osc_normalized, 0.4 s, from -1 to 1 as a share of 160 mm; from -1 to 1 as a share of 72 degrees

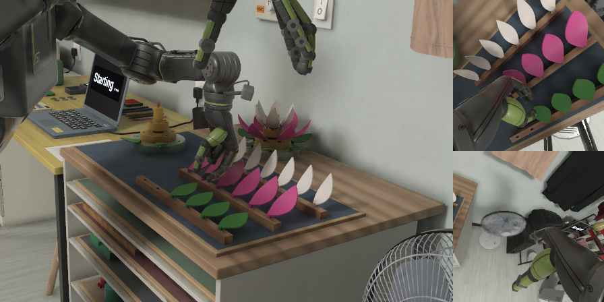R 422 -380 386, 0 -1 -100, 100 0 0, 96, tips 15 -12 123, 21 106 124, 4 106 125, -13 107 122, -28 104 102. L 395 127 72, -56 -30 -77, -67 -38 64, 20, tips 15 -29 124, 24 -64 125, 7 -65 125, -10 -40 66, -21 -39 60. Base. Camera 334 -1085 493, 9 95 -29, 100 -8 4

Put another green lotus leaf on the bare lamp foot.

[0.000, 0.000, 0.000, 0.000, 0.000, 0.000, -1.00, 0.000, 0.000, 0.000, 0.000, 0.000, 0.000, 0.000, 0.000, 0.000, 0.000, 0.000, 0.000, 0.000, 0.000, 0.000, -0.112, -0.064, -0.147, 0.000, 0.000, 0.000, 0.58, 0.000, 0.000, 0.000, 0.000, 0.000, 0.000, 0.000, 0.000, 0.000, 0.000, 0.000, 0.000, 0.000, 0.000, 0.000, 0.000, 0.000, 0.000]
